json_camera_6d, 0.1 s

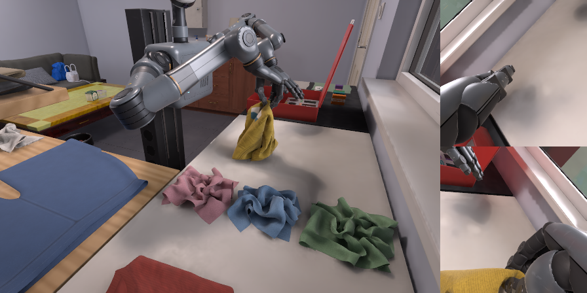R 155 -146 806, -1 88 47, 98 -8 19, 0, tips 16 45 121, 25 58 125, 6 58 124, -13 52 121. L 258 -222 1078, -1 88 47, -78 -30 55, 28, tips 58 -103 74, 33 -143 97, 6 -153 102, -22 -144 97. Base. Camera 1199, 0 -88 -47
{"right": {"position": [0.155, -0.146, 0.806], "rotation": [-0.205, -0.467, 0.860, 0.979, -0.085, 0.187], "gripper": 0.000, "thumb": [0.016, 0.045, 0.121], "index": [0.025, 0.058, 0.125], "middle": [0.006, 0.058, 0.124], "ring": [-0.013, 0.052, 0.121]}, "left": {"position": [0.258, -0.222, 1.078], "rotation": [-0.625, 0.364, -0.690, -0.780, -0.302, 0.547], "gripper": 0.028, "thumb": [0.058, -0.103, 0.074], "index": [0.033, -0.143, 0.097], "middle": [0.006, -0.153, 0.102], "ring": [-0.022, -0.144, 0.097]}, "base": [0.000, 0.000, 0.000]}

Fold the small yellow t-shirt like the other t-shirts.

{"right": {"position": [0.176, -0.139, 0.815], "rotation": [-0.204, -0.464, 0.862, 0.978, -0.060, 0.199], "gripper": 0.000, "thumb": [0.021, 0.071, 0.106], "index": [0.023, 0.037, 0.115], "middle": [0.006, 0.048, 0.119], "ring": [-0.013, 0.052, 0.121]}, "left": {"position": [0.259, -0.222, 1.078], "rotation": [-0.625, 0.363, -0.691, -0.780, -0.303, 0.547], "gripper": 0.028, "thumb": [0.058, -0.103, 0.074], "index": [0.033, -0.143, 0.097], "middle": [0.006, -0.153, 0.102], "ring": [-0.022, -0.144, 0.097]}, "base": [0.000, 0.000, 0.000]}
